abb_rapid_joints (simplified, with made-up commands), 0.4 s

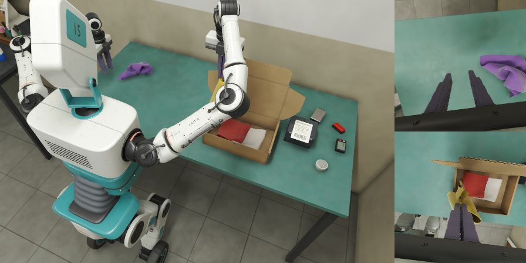R joints 140 44 -111 74 -60 114 -150, 450 -330 332, 0 0 -100, -1 -100 0, 3. L joints 109 51 -99 90 102 -96 -47, 494 296 128, 0 0 -100, 100 7 0, 39. Torso joints 258. Base. Camera -360 -579 1018, 58 25 -77, 40 -91 1
T_ROB_R: MoveAbsJ [140.1,44.3,-111.3,73.6,-60.5,114.4,-150.4], v10, fine, tool0;
T_ROB_R: g_MoveTo 2.7;
T_ROB_L: MoveAbsJ [109.5,50.6,-99.0,90.0,102.3,-96.2,-46.6], v10, fine, tool0;
T_ROB_L: g_MoveTo 38.6;
Set_torso [258.2];
Set_base [0.0,0.0,0.0];

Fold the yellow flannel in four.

T_ROB_R: MoveAbsJ [140.8,39.1,-110.4,74.4,-55.8,112.7,-144.9], v150, fine, tool0;
T_ROB_R: g_MoveTo 0.0;
Set_base [-0.1,0.0,0.0];
